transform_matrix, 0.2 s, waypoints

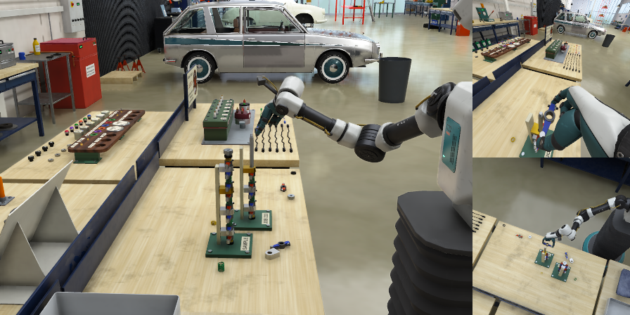R 517 -629 1117, 50 0 -87, -1 -100 0, 50, tips 15 2 125, 15 88 125, 7 45 62, -10 42 56, -22 42 51. Base. Camera 475 1059 1587, 7 -94 -32, -100 -7 -1
matrix: 0.868 -0.009 0.497 0.517 -0.009 -1.000 -0.003 -0.629 0.497 -0.002 -0.868 1.117; gripper: 0.050; thumb: 0.015 0.002 0.125; index: 0.015 0.088 0.125; middle: 0.007 0.045 0.062; ring: -0.010 0.042 0.056; little: -0.022 0.042 0.051
base: 0.000 0.000 0.000

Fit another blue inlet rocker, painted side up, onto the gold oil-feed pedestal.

matrix: 0.868 -0.009 0.496 0.521 -0.009 -1.000 -0.002 -0.631 0.496 -0.002 -0.868 1.117; gripper: 0.034; thumb: 0.015 0.012 0.125; index: 0.016 0.078 0.126; middle: 0.007 0.044 0.063; ring: -0.011 0.043 0.056
